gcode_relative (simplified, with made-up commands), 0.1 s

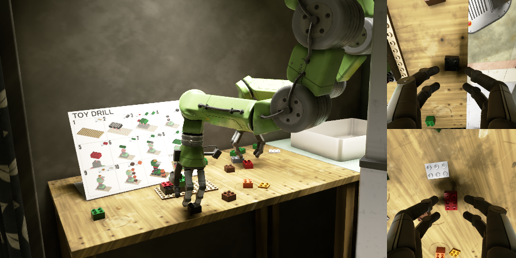R 426 -257 55, 0 0 -100, -75 -66 0, 48, tips 19 -32 146, 18 32 147, -18 31 146, -18 -32 146. L 362 194 48, 7 10 -99, -86 51 0, 48, tips 18 32 146, 18 -31 147, -18 -31 147, -18 32 147. Base. Camera -233 901 427, 61 -77 -20, -79 -62 -4

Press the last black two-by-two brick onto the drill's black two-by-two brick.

T1 G91 G1 X0.0 Y0.0 Z0.0 A0.0 B0.0 C0.0 S48.0
T2 G91 G1 X-0.2 Y-0.2 Z-6.3 A0.0 B0.3 C-0.3 S48.1
